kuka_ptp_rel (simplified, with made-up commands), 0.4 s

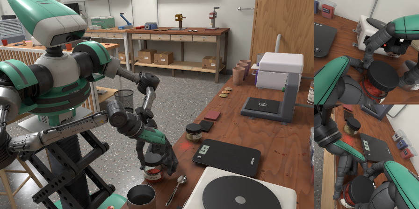R joints 77 47 -65 96 84 -64 -11, 560 -114 86, 1 1 -100, 58 82 1, 55, tips 15 11 124, 24 82 125, 7 80 125, -10 43 56, -22 42 51. L joints 66 31 -81 100 14 -36 124, 558 -97 32, 14 -83 -54, -99 -17 0, 81, tips 15 0 126, 24 -96 127, 6 -96 126, -10 -40 65, -21 -39 58. Torso joints 234. Camera 907 -681 564, -45 80 -40, 88 48 -5

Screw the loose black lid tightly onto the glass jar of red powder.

R: PTP_REL {A1 -0.46, A2 -0.01, A3 -0.20, A4 -0.16, A5 -0.22, A6 0.53, A7 -0.24}
R: GRIP(39.8)
L: PTP_REL {A1 -0.46, A2 -1.40, A3 -0.01, A4 -1.51, A5 -0.49, A6 0.28, A7 -0.15}
L: GRIP(91.9)
L: SET_thumb({thumb_x 0.0, thumb_y 6.2, thumb_z -1.2})
L: SET_index({index_x 0.0, index_y -3.3, index_z -0.8})
L: SET_middle({middle_x 0.0, middle_y -3.3, middle_z -0.1})
L: SET_ring({ring_x 0.0, ring_y -0.5, ring_z 1.7})
L: SET_little({little_x -0.1, little_y 0.0, little_z 2.0})
